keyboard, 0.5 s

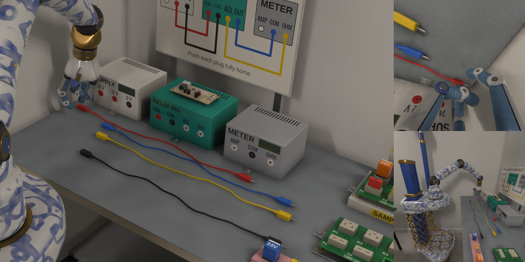R -265 821 1441, -14 99 9, -82 -16 55, 32, tips 0 26 108, 20 12 147, -20 12 147. Base. Camera 863, 3 53 85, 100 -6 0

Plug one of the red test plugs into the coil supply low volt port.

> f2 z2 middle -5 3 0
